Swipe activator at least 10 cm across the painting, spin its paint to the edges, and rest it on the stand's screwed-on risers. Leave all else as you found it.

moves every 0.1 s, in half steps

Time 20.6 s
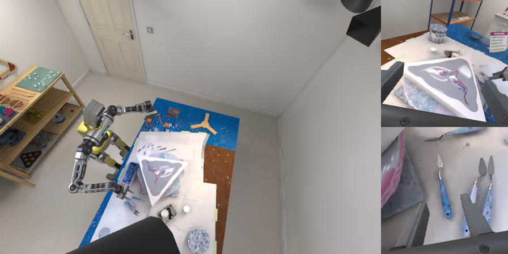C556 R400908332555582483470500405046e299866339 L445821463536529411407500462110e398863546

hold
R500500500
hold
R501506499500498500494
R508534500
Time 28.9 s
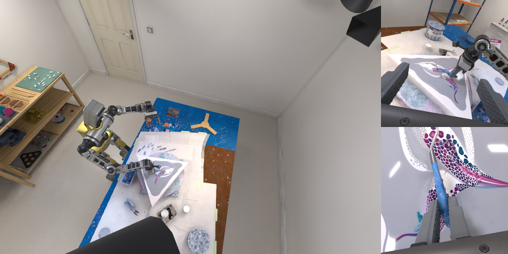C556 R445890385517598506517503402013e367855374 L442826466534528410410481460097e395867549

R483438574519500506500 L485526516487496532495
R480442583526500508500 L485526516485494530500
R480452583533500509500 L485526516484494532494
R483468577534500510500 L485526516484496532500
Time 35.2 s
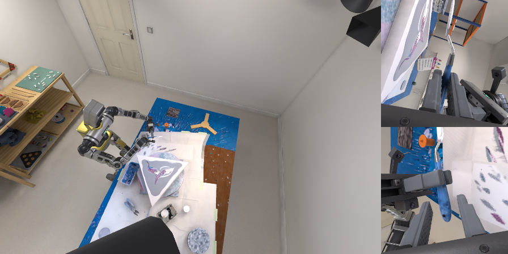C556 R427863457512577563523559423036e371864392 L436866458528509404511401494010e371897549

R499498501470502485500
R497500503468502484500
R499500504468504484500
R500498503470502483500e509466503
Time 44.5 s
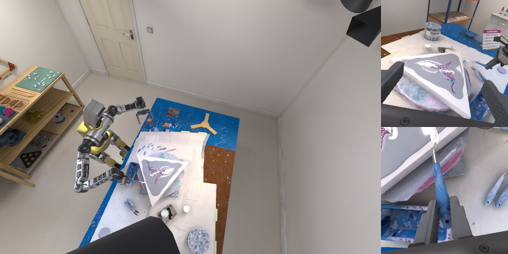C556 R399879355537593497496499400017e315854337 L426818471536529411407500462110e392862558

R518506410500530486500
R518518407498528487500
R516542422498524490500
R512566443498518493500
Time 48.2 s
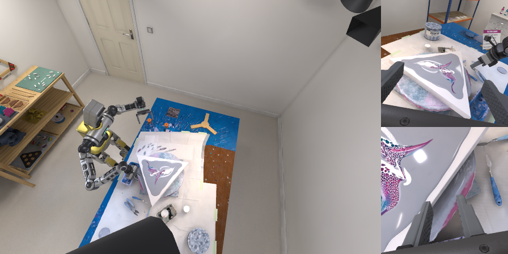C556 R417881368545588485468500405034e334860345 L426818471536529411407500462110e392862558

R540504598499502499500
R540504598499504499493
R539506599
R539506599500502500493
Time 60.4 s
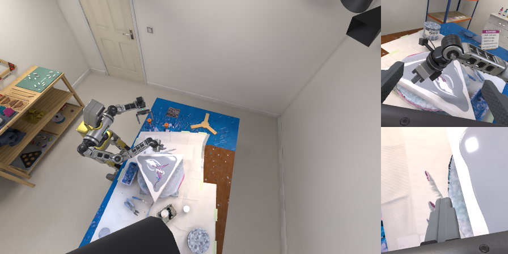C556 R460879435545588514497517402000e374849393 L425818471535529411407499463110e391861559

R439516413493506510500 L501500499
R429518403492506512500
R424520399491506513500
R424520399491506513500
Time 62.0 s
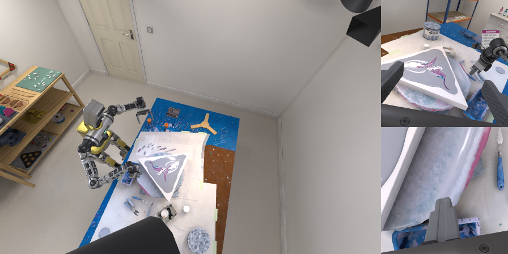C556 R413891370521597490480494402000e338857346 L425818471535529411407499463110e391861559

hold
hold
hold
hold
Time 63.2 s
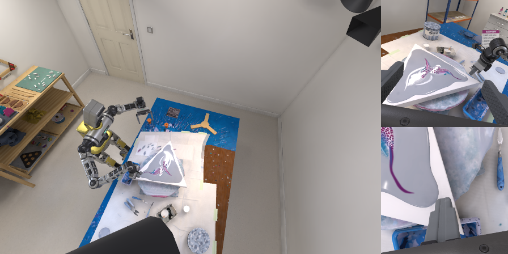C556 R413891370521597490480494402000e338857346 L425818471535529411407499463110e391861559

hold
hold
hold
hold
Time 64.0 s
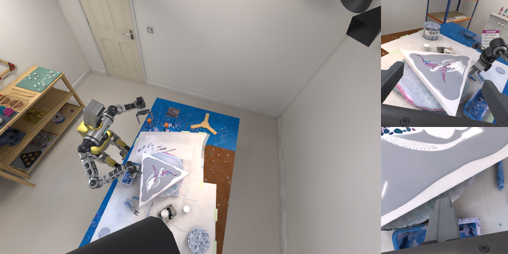C556 R413891370521597490480494402000e338857346 L425818471535529411407499463110e391861559

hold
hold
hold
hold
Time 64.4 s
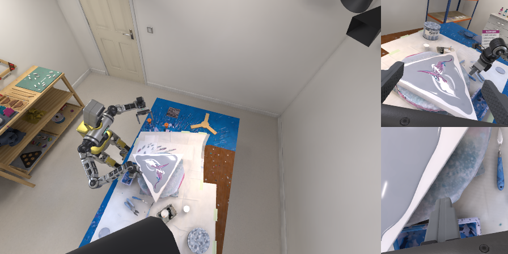C556 R413891370521597490480494402000e338857346 L425818471535529411407499463110e391861559

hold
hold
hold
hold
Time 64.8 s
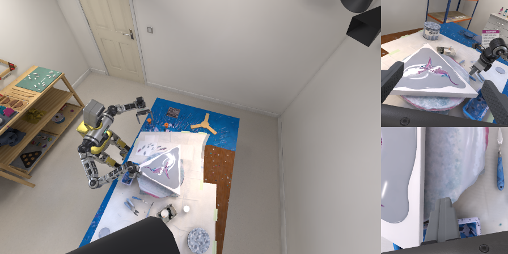C556 R413891370521597490480494402000e338857346 L425818471535529411407499463110e391861559

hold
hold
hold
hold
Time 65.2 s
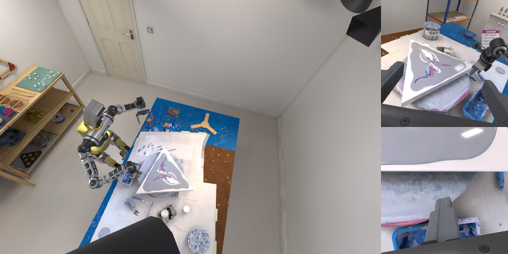C556 R413891370521597490480494402000e338857346 L425818471535529411407499463110e391861559

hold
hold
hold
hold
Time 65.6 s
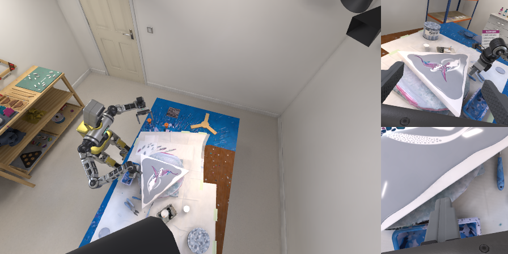C556 R413891370521597490480494402000e338857346 L425818471535529411407499463110e391861559

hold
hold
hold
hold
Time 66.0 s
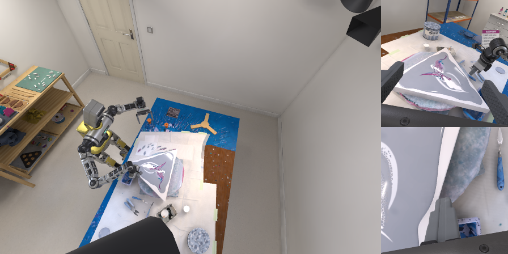C556 R413891370521597490480494402000e338857346 L425818471535529411407499463110e391861559

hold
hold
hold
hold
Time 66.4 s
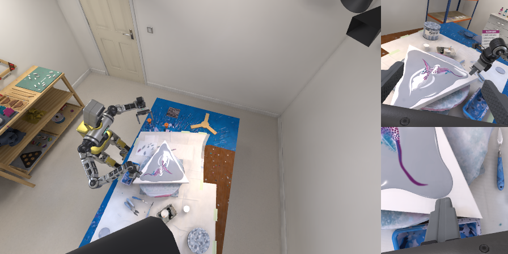C556 R413891370521597490480494402000e338857346 L425818471535529411407499463110e391861559

R492508567506496500500
R494522642513492498500
R534558701515490498500
R583584728518488495500
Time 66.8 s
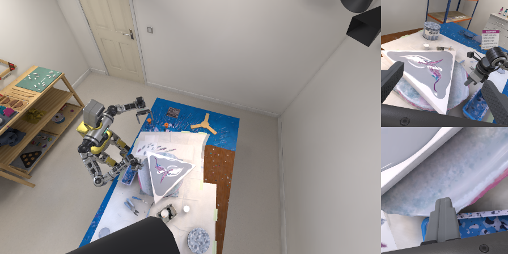C556 R415897397522597498485501401000e348863355 L425818471535529411407499463110e391861559

R626570697515490484500
R654536643510494471500
R658514598507496463500
R639504553501498460500
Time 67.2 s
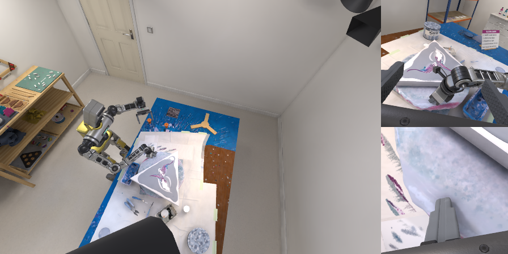C556 R446907431539592508492512401000e367866383 L425818471535529411407499463110e391861559

R612506520500502465500
R589506501500504470500
R570506492499502477500
R552506488497502483500
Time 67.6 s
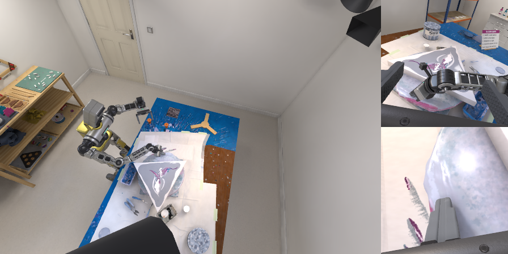C556 R466906434559580507494513401000e371865394 L425818471535529411407499463110e391861559

R538506486498502487500
R525506488500502492500
R517508488
hold
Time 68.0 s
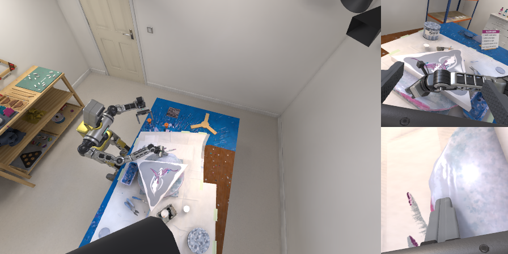C556 R472906433565575506494513401000e372864397 L425818471535529411407499463110e391861559

hold
hold
R491494481499500507500
R479482464500498514500
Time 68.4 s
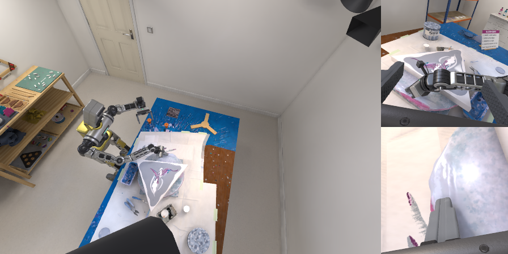C556 R472906432564577506494513401000e372864396 L425818471535529411407499463110e391861559

R468484443504496523500
R461498439505494530500
R472516460502496521500
R488526483500498508500
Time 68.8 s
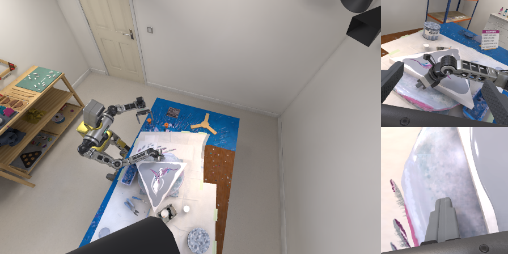C556 R465905422550586510495515401000e371862389 L425818471535529411407499463110e391861559

R497520497
R491510497500500503500
R450510495499500518500
R399512480497500535500
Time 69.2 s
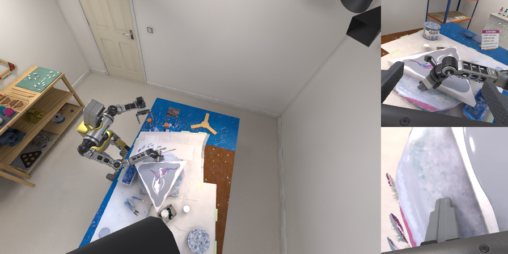C556 R460906421545589511495515401000e370863386 L425818471535529411407499463110e391861559

R343516419492504550500
R322518342484510556500
R393514245471520531500
R489504186462524497500
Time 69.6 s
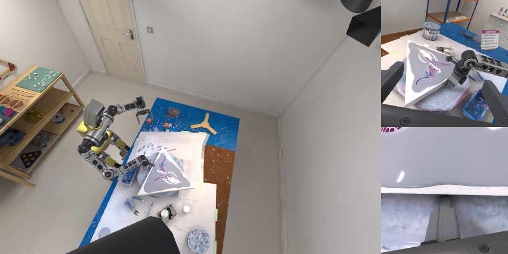C556 R431907390517599498485500401000e356863363 L425818471535529411407499463110e391861559

R559464211462518473500
R590418269466510463500
R575380337475506468500
R532366407485502484500
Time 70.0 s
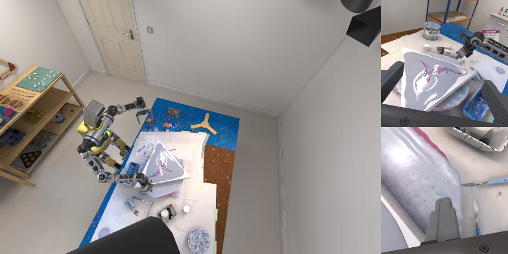C556 R445893338536590474473483405000e354852357 L425818471535529411407499463110e391861559

R501394476497500494500
R484454532503498500500
R476500573507496504500
R470518600510496507500
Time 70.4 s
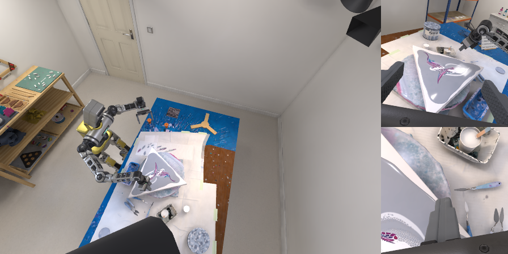C556 R443880342537590475475484405000e352847355 L425818471535529411407499463110e391861559

R466518616512494508500
R462520620512494508500e494530500
R462520620513494509500e502528507
R463520622514494508500
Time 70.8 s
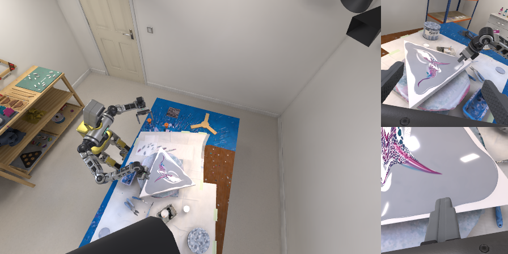C556 R435884368532593485480491402000e351853354 L425818471535529411407499463110e391861559

R463518622514492508500
R462520620513492509500
R462518620513494509500
R462518620513494509500
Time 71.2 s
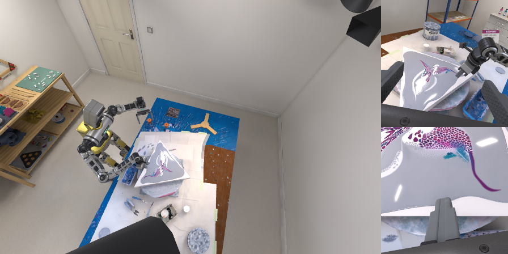C556 R426888394527596495485499401000e354857358 L425818471535529411407499463110e391861559

R467516606513494507500
R473514584509494505500
R482508554506496503500
R494504524
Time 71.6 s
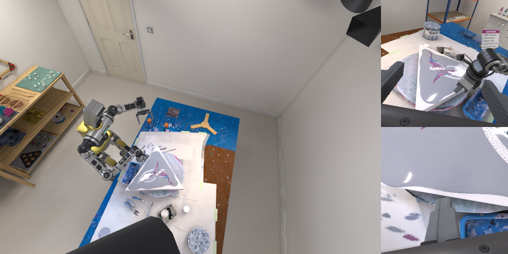C556 R420891413524597503489505401000e358861364 L425818471535529411407499463110e391861559

R499502504501500501500
hold
hold
hold
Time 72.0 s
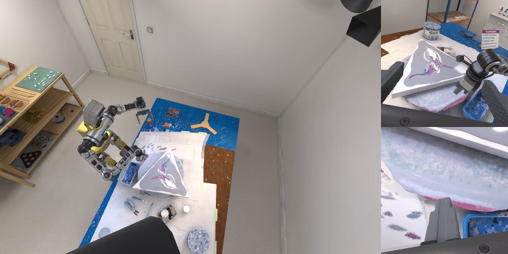C556 R420891414523597503489506401000e358861364 L425818471535529411407499463110e391861559

hold
hold
hold
hold
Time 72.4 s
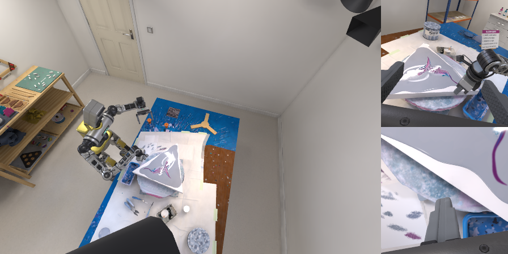C556 R420891413523597503489506401000e358861364 L425818471535529411407499463110e391861559

hold
hold
hold
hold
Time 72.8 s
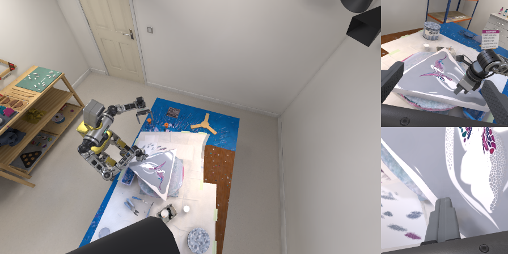C556 R420891413523597503489506401000e358861364 L425818471535529411407499463110e391861559

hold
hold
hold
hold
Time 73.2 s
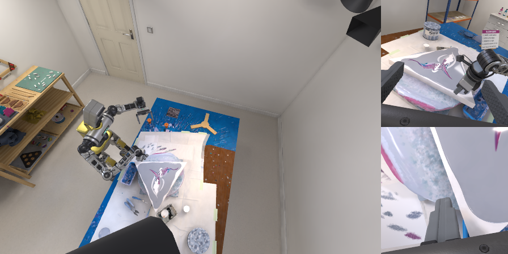C556 R420891413523597503489506401000e358861364 L425818471535529411407499463110e391861559

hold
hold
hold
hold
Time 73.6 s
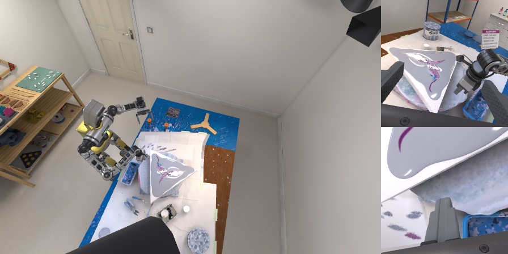C556 R420891413523597503489506401000e358861364 L425818471535529411407499463110e391861559

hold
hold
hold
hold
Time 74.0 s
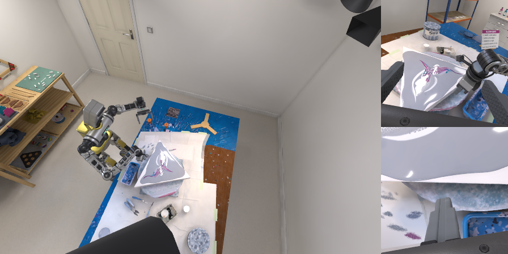C556 R420891413523597503489506401000e358861364 L425818471535529411407499463110e391861559

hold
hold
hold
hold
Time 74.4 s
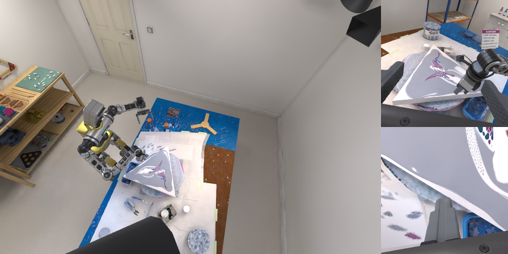C556 R420891413523597503489506401000e358861364 L425818471535529411407499463110e391861559

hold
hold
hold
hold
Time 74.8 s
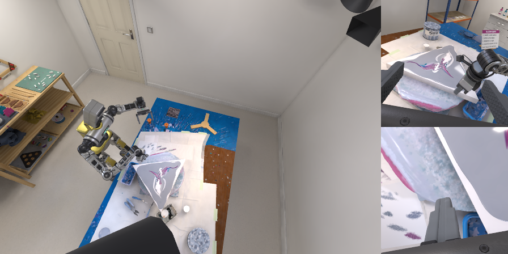C556 R420891413523597503489506401000e358861364 L425818471535529411407499463110e391861559

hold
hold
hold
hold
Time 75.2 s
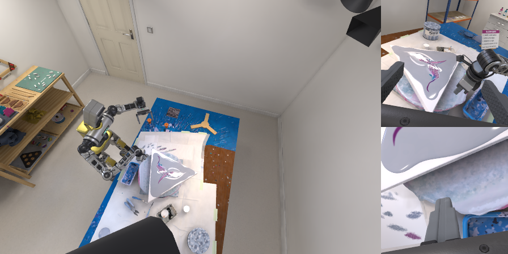C556 R420891413523597503489506401000e358861364 L425818471535529411407499463110e391861559

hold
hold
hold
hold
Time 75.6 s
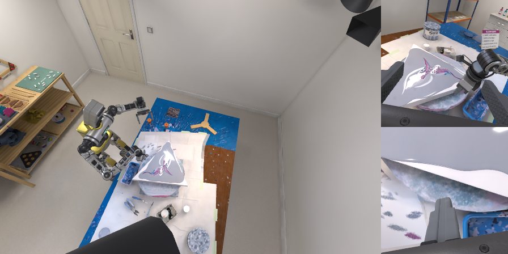C556 R420891413523597503489506401000e358861364 L425818471535529411407499463110e391861559

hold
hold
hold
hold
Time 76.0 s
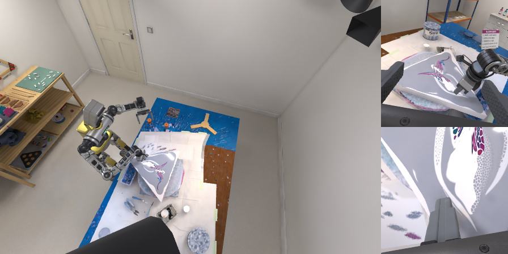C556 R420891413523597503489506401000e358861364 L425818471535529411407499463110e391861559

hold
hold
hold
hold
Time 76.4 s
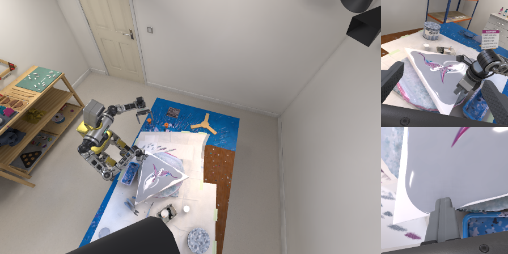C556 R420891413523597503489506401000e358861364 L425818471535529411407499463110e391861559

R495500490
R474508440496504502500
R455522378490508502500
R471556311485510502500
